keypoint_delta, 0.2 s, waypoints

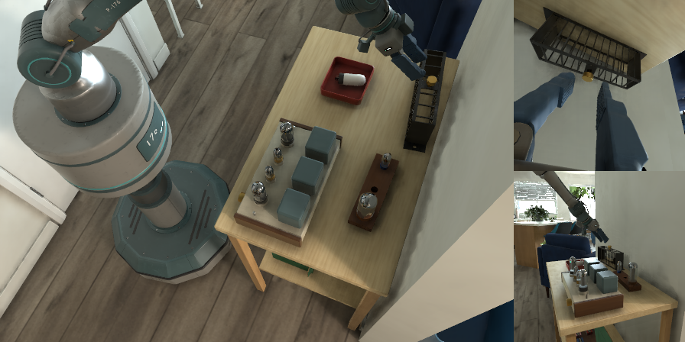R 301 875 725, 65 75 -13, 20 0 98, 40. Camera 1038, -10 89 45, 99 11 0

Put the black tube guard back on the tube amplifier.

R526518484502500502500500502
